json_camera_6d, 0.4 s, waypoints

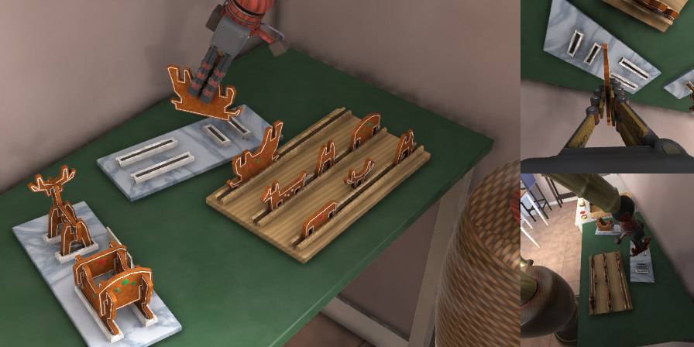R -104 -155 1546, -42 62 66, -30 59 -75, 7. Camera 997, 4 -78 -63
{"arm": {"position": [-0.104, -0.155, 1.546], "rotation": [0.855, 0.514, 0.059, -0.302, 0.588, -0.751], "gripper": 0.007}}

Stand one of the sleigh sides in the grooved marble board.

{"arm": {"position": [-0.156, -0.129, 1.548], "rotation": [0.880, 0.253, 0.402, 0.170, 0.622, -0.764], "gripper": 0.008}}
